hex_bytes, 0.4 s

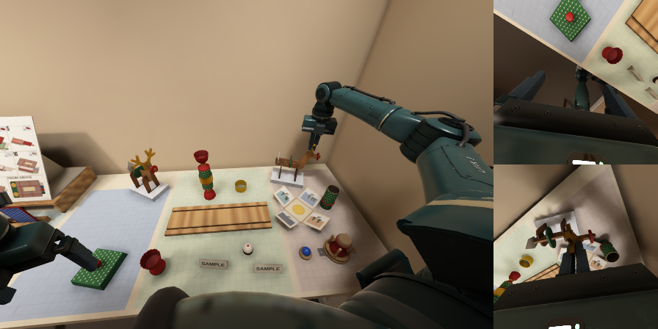R 263 361 559, 0 100 0, 96 0 -27, 5. L -351 343 100, 0 100 0, 92 0 40, 110. Base. Head -24 39. Camera 561, 0 63 78, 100 0 0

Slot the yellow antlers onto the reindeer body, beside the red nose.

7FF8008A4800800800FFF800800800800800800000800800800800800
